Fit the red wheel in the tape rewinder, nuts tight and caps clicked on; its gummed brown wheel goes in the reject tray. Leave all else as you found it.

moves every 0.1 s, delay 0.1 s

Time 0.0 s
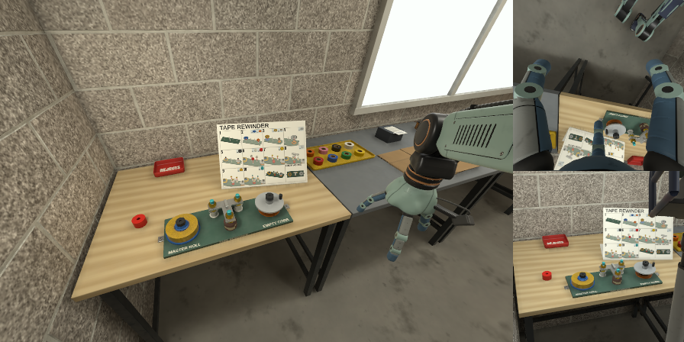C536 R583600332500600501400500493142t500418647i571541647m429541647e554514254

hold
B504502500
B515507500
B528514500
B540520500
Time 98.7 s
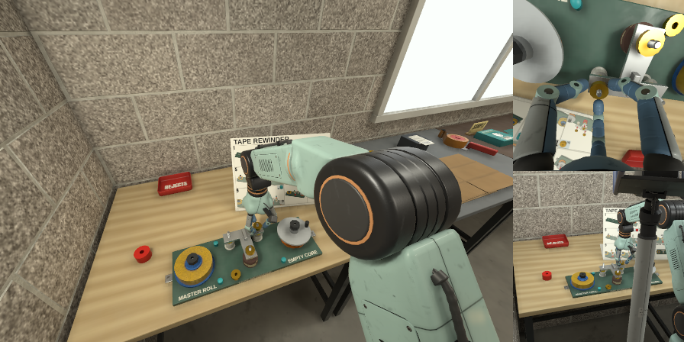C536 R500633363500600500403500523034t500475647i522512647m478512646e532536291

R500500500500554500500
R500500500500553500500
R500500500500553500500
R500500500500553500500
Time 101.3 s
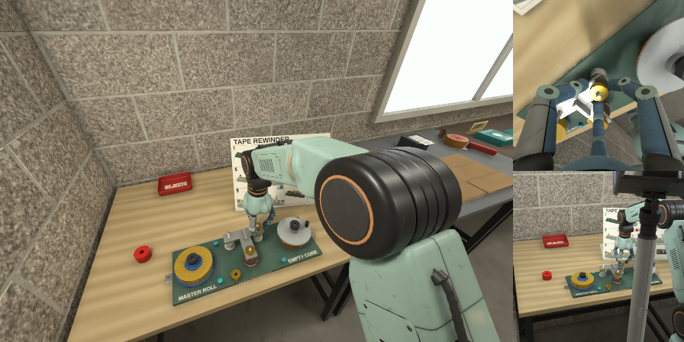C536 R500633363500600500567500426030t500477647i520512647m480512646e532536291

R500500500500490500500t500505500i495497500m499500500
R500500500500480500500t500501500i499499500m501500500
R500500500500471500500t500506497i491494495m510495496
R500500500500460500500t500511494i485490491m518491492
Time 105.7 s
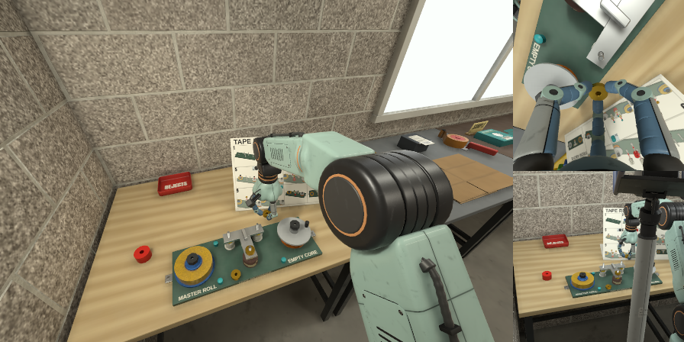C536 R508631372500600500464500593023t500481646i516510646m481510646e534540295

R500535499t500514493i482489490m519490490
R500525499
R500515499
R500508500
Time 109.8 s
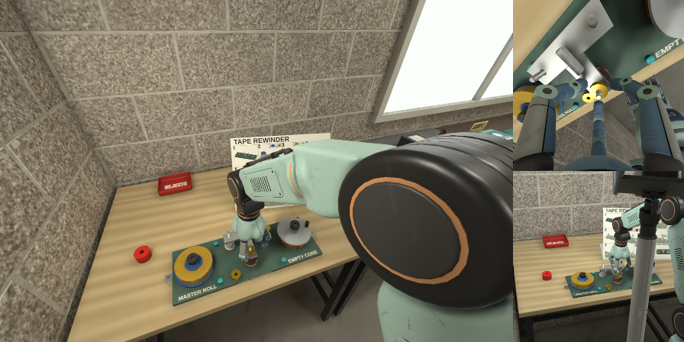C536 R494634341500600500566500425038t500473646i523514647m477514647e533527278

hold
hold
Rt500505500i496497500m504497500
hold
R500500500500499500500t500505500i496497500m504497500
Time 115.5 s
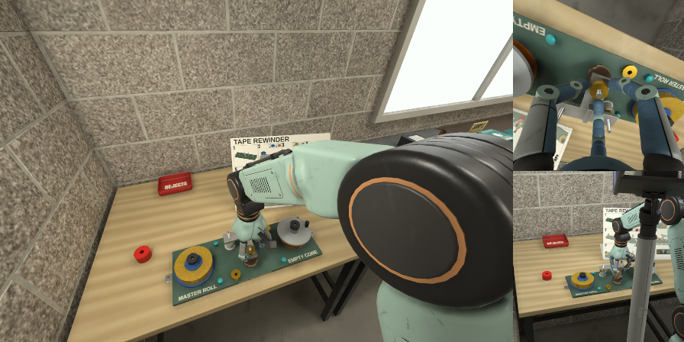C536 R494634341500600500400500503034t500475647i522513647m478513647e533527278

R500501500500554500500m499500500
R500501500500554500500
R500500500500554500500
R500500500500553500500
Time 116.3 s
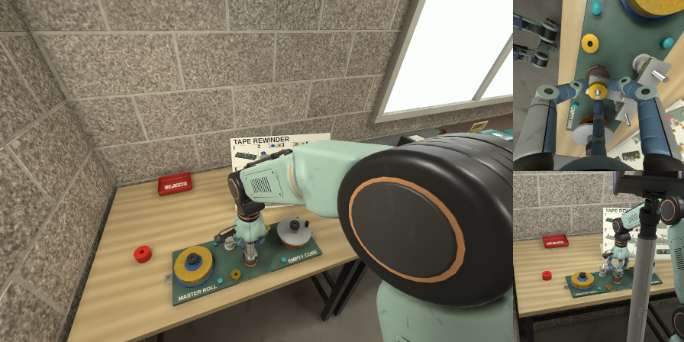C536 R494634341500600500500500600035t500475647i522513647m478513647e533527278

R500500500501554500500
R500500500501554500500
R500500500500554500500
R500500500500554500500
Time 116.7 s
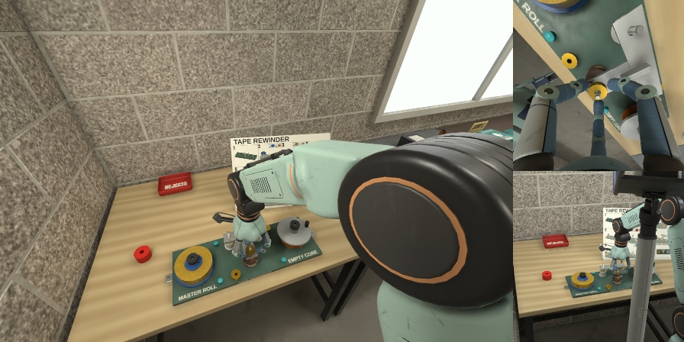C535 R494634341500600500580500561034t500475647i522512647m478513647e533527278

R500500500500554500500
R500500500500554499500
R500500500500554499500
R500500500501552500500
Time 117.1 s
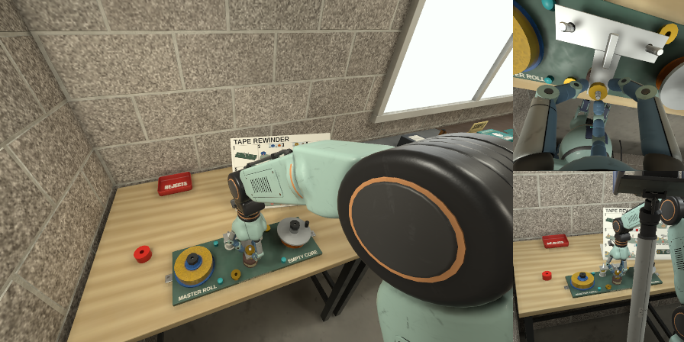C535 R494634341500600500600500493034t500475647i522512647m478513647e533527278

R500500500501544500500
R500500500500534500500
R500500500500519500500
R500500500500506500500
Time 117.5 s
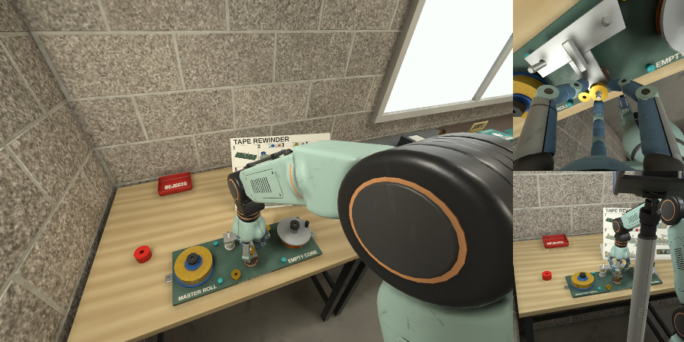C536 R494634341500600500571500430034t500475647i522512647m478513647e533526278

hold
hold
Rt500505500i496498500m505497500
R500500500500499500500
R500500500500495500500t500505500i495497500m505497500
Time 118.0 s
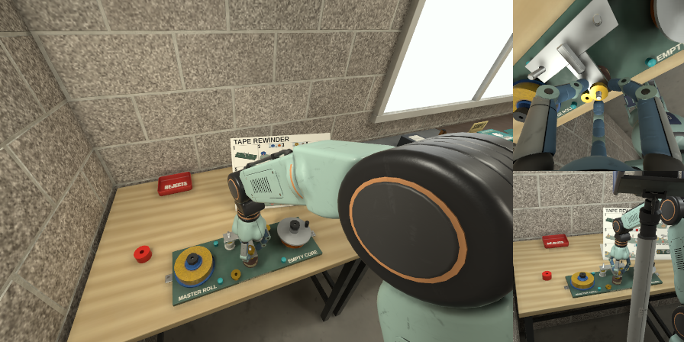C536 R494634341500600500570500428033t500476647i521512647m479513647e533526278

R500500500500489500500t500505500i495497500m501499499
R500500500500480500500t500501499i498499499m503498498
R500500500500471500500t500507497i491494495m512494494
R500500500500460500500t500512494i485490491m519490491
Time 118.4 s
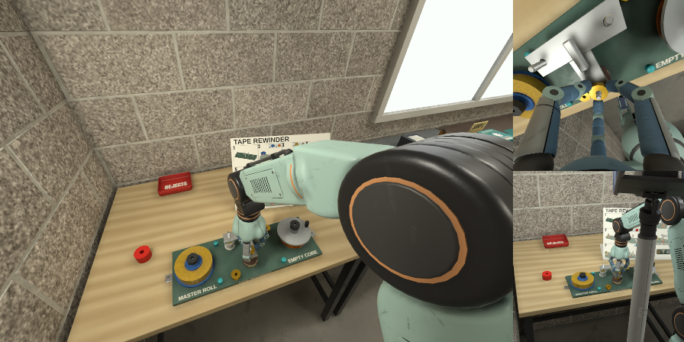C536 R494634341500600500581500442026t500480647i518511647m480511647e533526278

R500500500500451500500
R500499500500448500500t500512494i485491492m519491491
R500499501499447500500t500514493i483490490m520490489
R500499501499446500500t500516493i481489489m522489488
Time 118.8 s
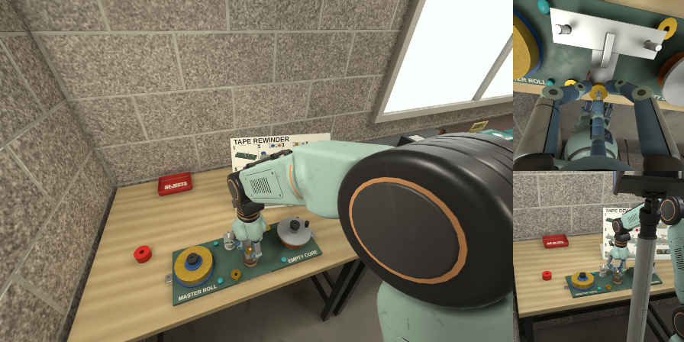C536 R494634341500600500600500507024t500480646i517510646m482510647e533526278

R501499501500446501500t500516492i480488488m523488487
R501499501500447501500
R501499501500446500500
R500499501500446500500
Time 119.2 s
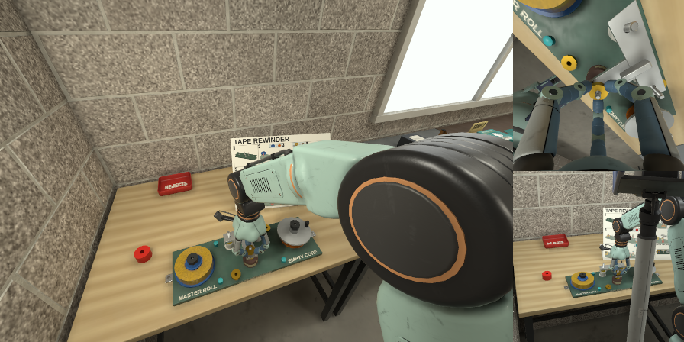C535 R494634341500600500555500583023t500480646i517509646m483509646e533527278

R500499501500447501500
R500499501500447501500
R500499501500447500500
R500499501500446500500t500517491i479491488m521489488
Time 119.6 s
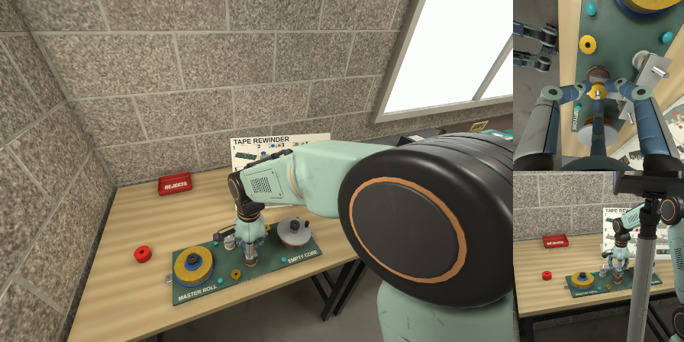C535 R494634341500600500488500599023t500480646i518508646m483509646e533526278

R500499501500447500500
R500499501500447500500
R500499501500446500500
R500499501500447501500
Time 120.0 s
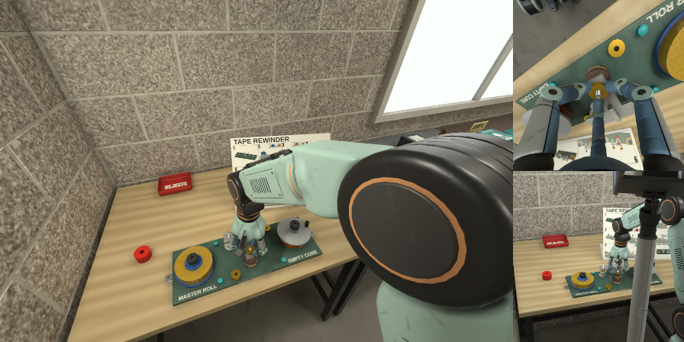C535 R494634341500600500419500559023t500480646i517509646m483510646e533527278

R500499501500447501500
R500499501500446500500
R500499501500446500500
R500499501500446500500
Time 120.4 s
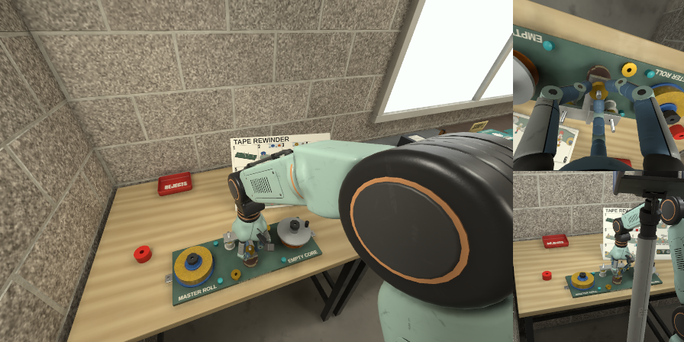C535 R494634341500600500402500482023t500481646i518509646m483510646e533526278

R500499501500447500500
R500499501500447500500t500516493i478489488m520487488
R500499501500447500500
R500499501500447500500
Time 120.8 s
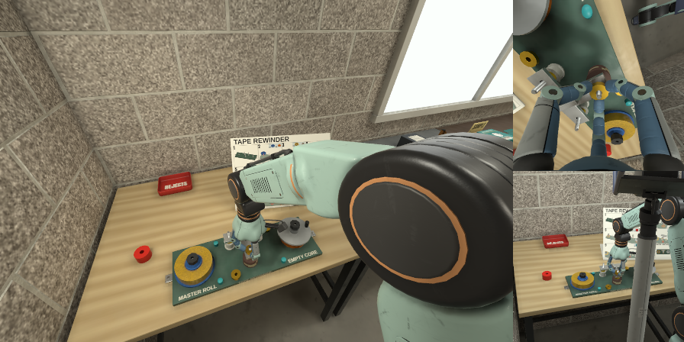C536 R494634341500600500454500411023t500481646i518510646m483510646e533526278

R500499501500448500500
R500499500500455500500
R500499500500466500500
R500499500500481500500t500513494i482489490m518489490
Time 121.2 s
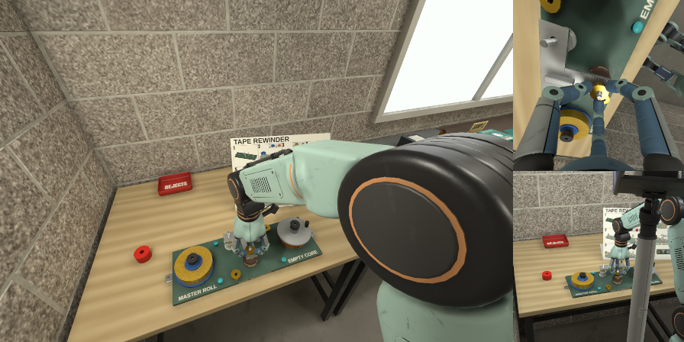C536 R494634341500600500518500402023t500481646i517510646m482510647e533526278

Rt500511495i485491492m515491492
hold
Rm516491492
hold
hold
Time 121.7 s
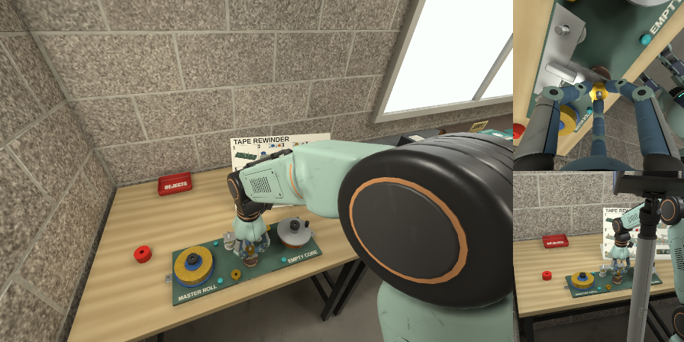C536 R494634341500600500534500406023t500481646i517510646m482510647e533526278

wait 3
R500499500500502500500t500506498i492496497m508495497
R500499500500506500500t500501500i499500500m501500500
R500499500500516500500t500498500i502501500m498501500
R500499500500528500500t500496500i503502500m496501500
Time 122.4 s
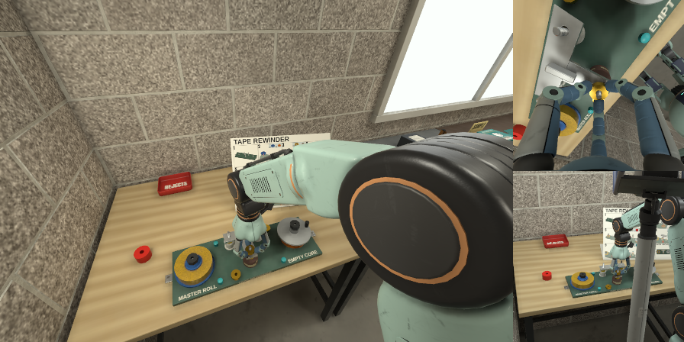C536 R494634341500600500530500405025t500480647i518510647m482511647e533526278

R500500500500541500500m497501499
R500500500500550500500
R500500500500553500500t500498500m499501500
R500500500500553499500i501501500
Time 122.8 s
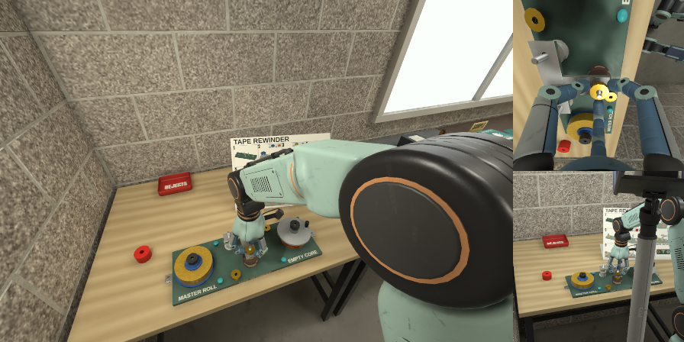C536 R494634341500600500463500407032t500477647i521512647m479513647e533526278

R500500500500554499500
R500500500500554500500t500499500
R500500500500553500500
R500500500500554500500
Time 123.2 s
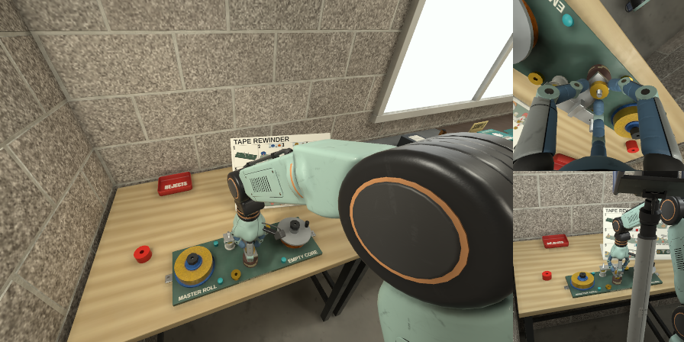C536 R494633341500600500407500463034t500475647i522513647m478513647e533526278

R500500500500554500500
R500500500500554499500
R500500500500554499500
R500501500501554500500
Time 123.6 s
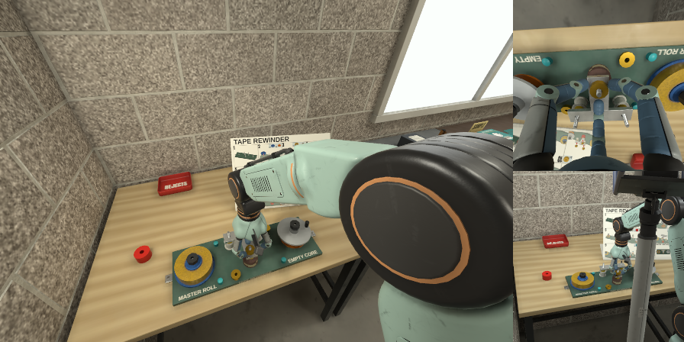C536 R494633341500600500406500534035t500475647i522513647m478513647e533526278

R500500500501554500500
R500500500500554500500
R500500500500553500500
R500500500500553500500
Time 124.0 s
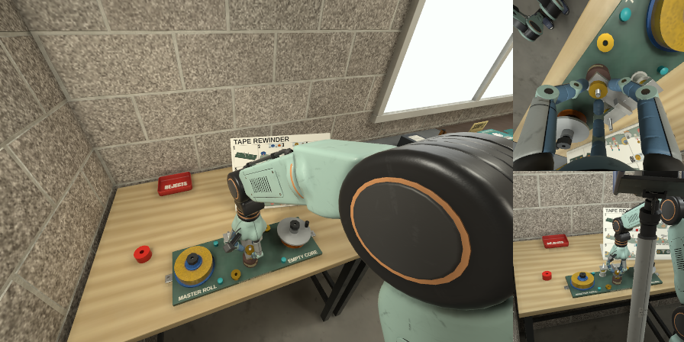C536 R494634341500600500461500592035t500475647i522513647m478513647e533526278

R500500500500554500500
R500500500500554500500
R500500500500554500500
R500500500500554500500
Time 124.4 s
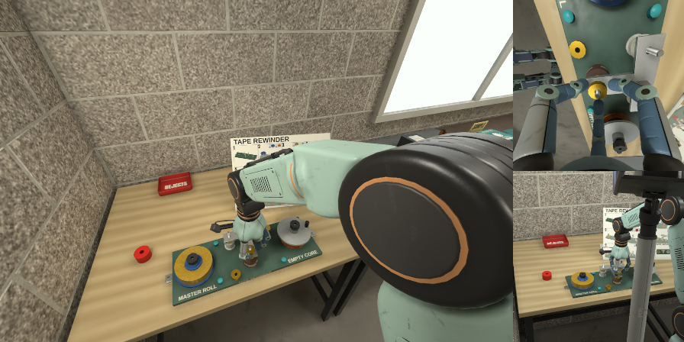C536 R494634341500600500540500592035t500475647i522513647m478513647e533526278

R500500500500554499500
R500500500500554499500
R500500500501554500500
R500500500501553500500
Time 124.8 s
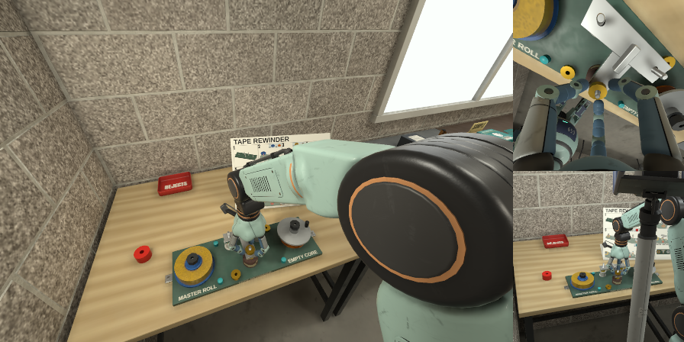C536 R494634341500600500597500523035t500475647i522513647m478513647e533526278

R500500499500553500500
R500500500500552500500
R500500500500545499500
R500500500500535499500
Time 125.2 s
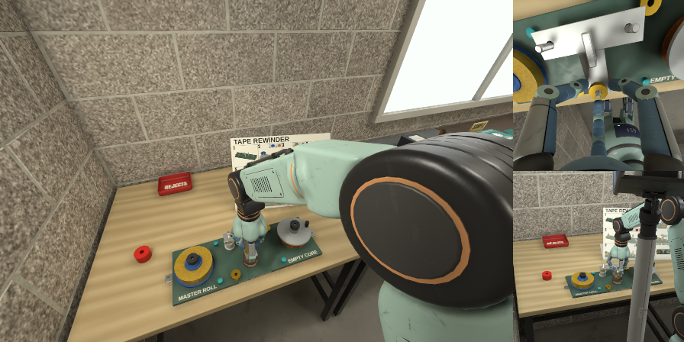C536 R494634341500600500585500447035t500475647i522513647m478513647e533526278

R500500500500520500500
hold
hold
hold
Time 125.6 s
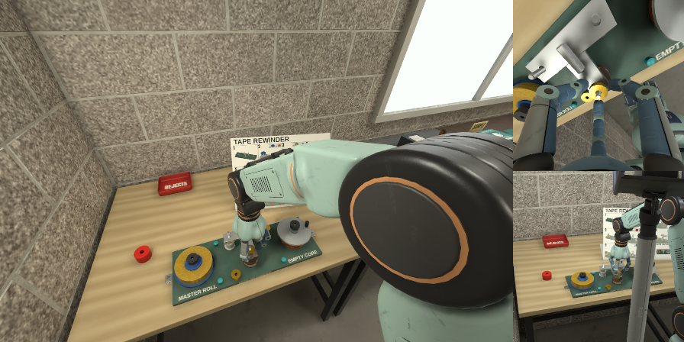C536 R494634341500600500569500428035t500475647i522513647m478513647e533526278

hold
hold
hold
R500501500
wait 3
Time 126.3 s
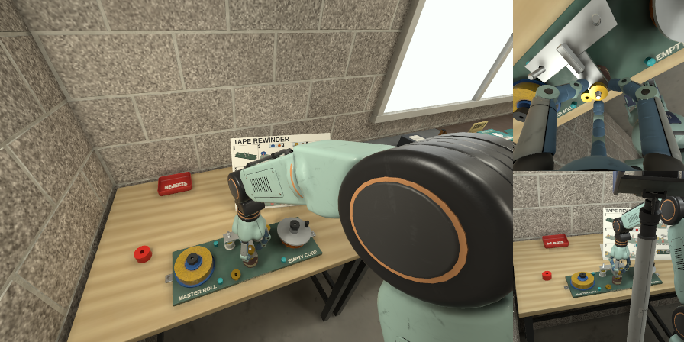C536 R494634341500600500570500428035t500475647i522513647m478513647e533526278

Rt500505500i495497500m505497500
R500500500500498500500
R500500500500495500500t500505500i495497500m505497500
R500500500500490500500t500505500i495497500m501499499
R500500500500480500500t500503499i495497498m506496497
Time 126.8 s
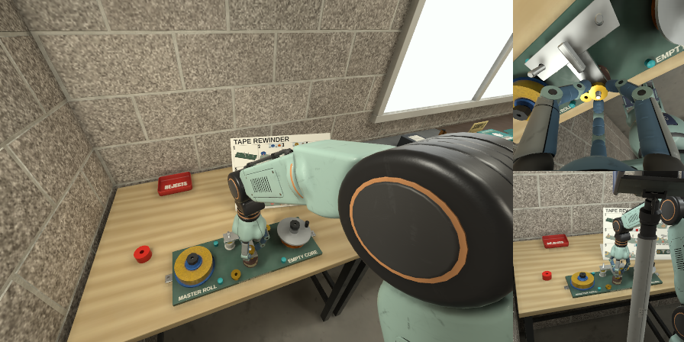C536 R494634341500600500573500432027t500479647i518511647m481511648e533526278

R500500500500471500500t500510496i487492493m515492493
R500500500500460500500t500512494i485490491m519491491
R500500500500451500500
R500499500500447500500t500513494i485490491m518491491
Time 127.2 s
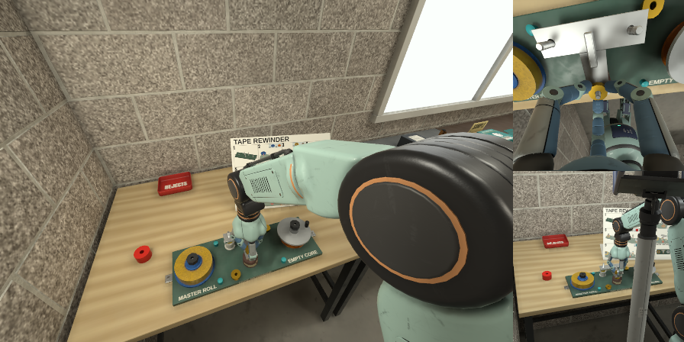C536 R494634341500600500597500476024t500480647i516510647m482510647e533526278

R500499500500447501500t500514493i482489489m520490489
R500500500499447501500t500516492i480489488m522489488
R500499500500447500500t500517491i479488487m523488487
R500499500500446500500m522488487
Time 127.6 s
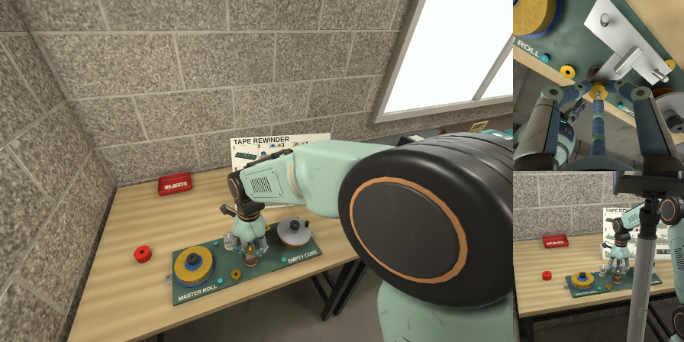C536 R494634341500600500584500554023t500480646i516509646m482510647e533526278

R501499500500446500500i480488487
R501499500500446500500
R501499500499447500500
R501499501499447500500
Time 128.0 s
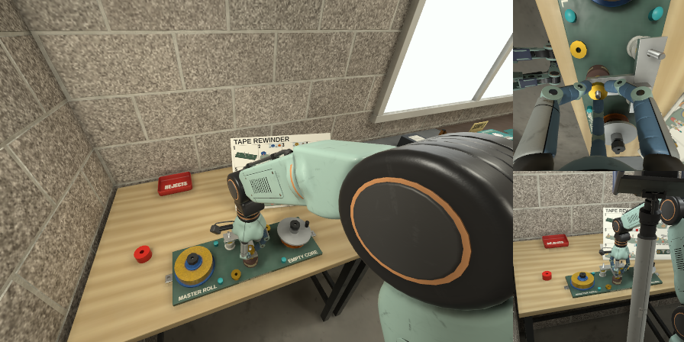C536 R494634341500600500518500598023t500480646i517509646m483510646e533526278

R501499501500447500500
R501499501500446501500
R501499501500447501500
R501499501500447500500
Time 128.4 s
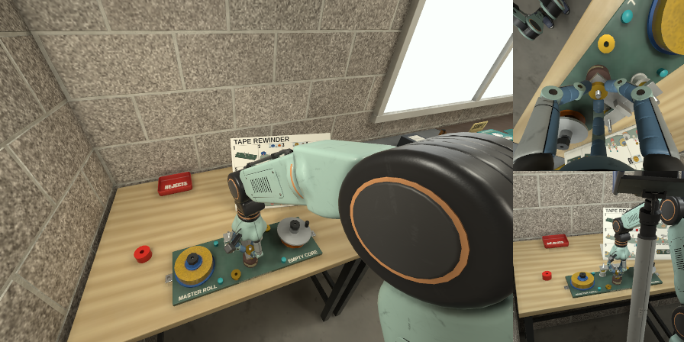C535 R494634341500600500433500574023t500480646i517509646m484510646e533526278

R500499501500447500500i478489487m520488489
R500499501500446500500
R500499501500447500500
R500499501500446500500
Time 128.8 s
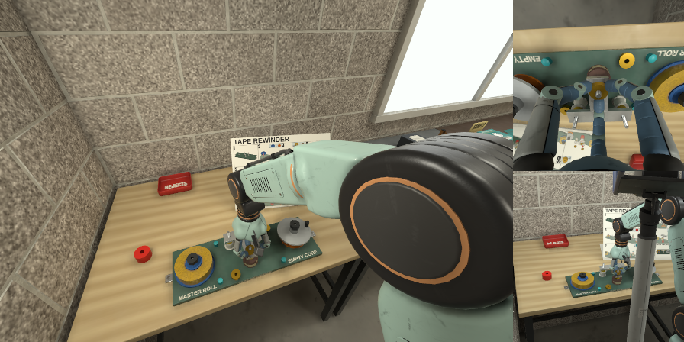C535 R494634341500600500400500503023t500480646i517509646m483510646e533526278

R500499501500446500500
R500499501500447500500
R500499501500446500500
R500499501500447500500
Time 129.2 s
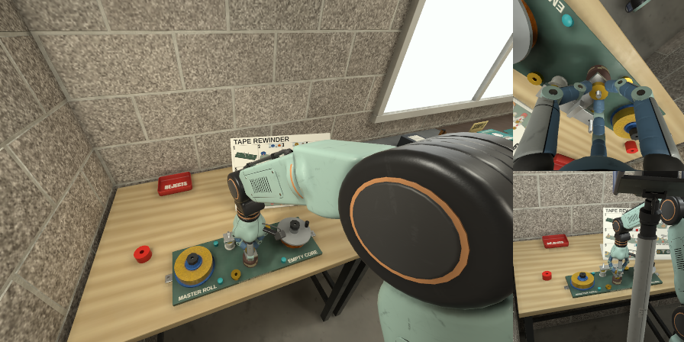C535 R494634341500600500423500436023t500481646i517509646m483511647e533526278

R500499501500447500500
R500499501500446501500
R500499501500448501500t500516492m520487487
R500499501500456500500
